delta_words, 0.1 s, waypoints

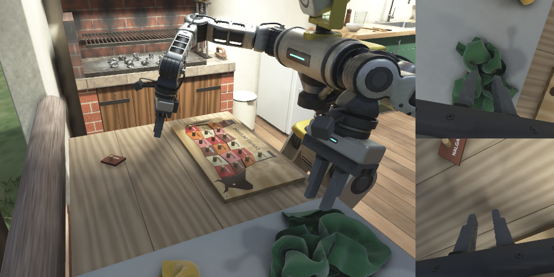R -163 425 857, -26 96 -5, -20 0 98, 25. L 187 324 400, -22 97 -11, -44 0 90, 25. Base. Camera 498, 0 47 88, 100 0 0

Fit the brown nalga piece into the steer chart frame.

R left 64 down 1 near 38 cw 2 tipleft 4 L away 1 cw 1 B500500500
